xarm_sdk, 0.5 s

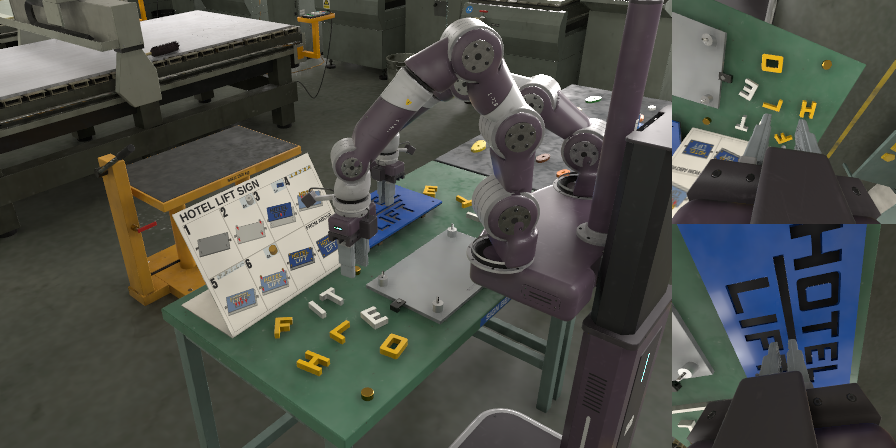R 564 -75 72, 0 0 -100, 100 0 0, 14. L 257 403 221, -1 -1 -100, -15 99 -1, 36. Base. Camera -409 1129 871, 61 -62 -49, -73 -68 -4
right.set_servo_cartesian([563.6, -74.8, 72.5, 179.9, 0.1, 90.0])
right.set_gripper_position(124)
left.set_servo_cartesian([256.8, 403.3, 220.7, -179.4, -0.4, -171.4])
left.set_gripper_position(329)
base.move(0.0, 0.0, 0.0)

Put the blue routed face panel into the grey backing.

right.set_servo_cartesian([564.4, -75.1, 61.4, 179.9, 0.0, 90.0])
right.set_gripper_position(121)
base.move(0.1, -0.2, 0.0)
